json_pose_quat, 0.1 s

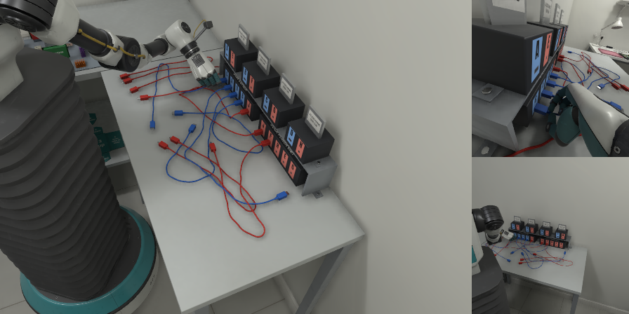R 483 -427 14, 20 -43 -88, -80 -59 10, 0, tips 14 39 105, 20 53 108, 7 45 63, -10 43 56, -22 42 51. Base. Camera -555 -718 825, 65 13 -75, 25 -97 6
{"arm": {"position": [0.483, -0.427, 0.014], "rotation": [0.151, 0.872, -0.424, 0.190], "gripper": 0.000, "thumb": [0.014, 0.039, 0.105], "index": [0.020, 0.053, 0.108], "middle": [0.007, 0.045, 0.063], "ring": [-0.010, 0.043, 0.056], "little": [-0.022, 0.042, 0.051]}, "base": [0.000, 0.000, 0.000]}

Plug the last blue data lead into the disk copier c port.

{"arm": {"position": [0.490, -0.435, 0.019], "rotation": [0.151, 0.872, -0.423, 0.197], "thumb": [0.019, 0.048, 0.101], "index": [0.021, 0.040, 0.101], "middle": [0.007, 0.044, 0.063], "little": [-0.021, 0.041, 0.051]}}
